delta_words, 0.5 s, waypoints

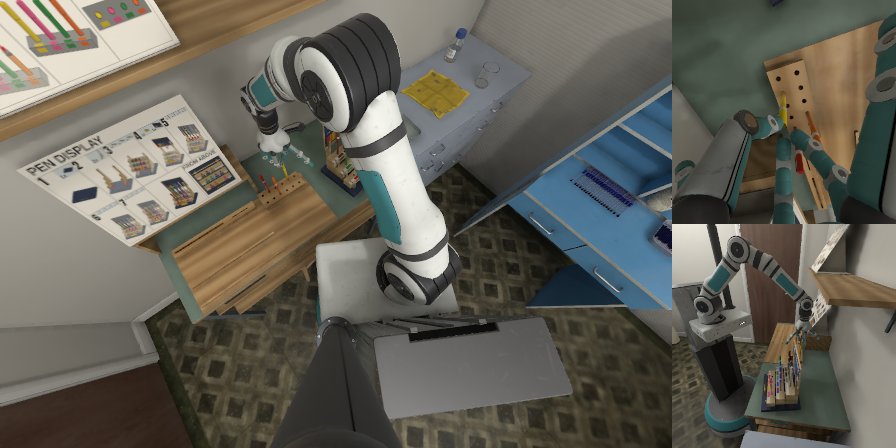R -201 677 516, 0 100 0, -56 0 -83, 14, tips 0 -15 147, 113 -36 129, 9 12 147, -9 12 146, -111 -36 131. Base. Camera 1705, 0 93 36, 100 0 0

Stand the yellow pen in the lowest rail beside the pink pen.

R down 21 away 1 tipaway 0 close 1t500500500i499500501m500500500r500500500l498499499 B500500500
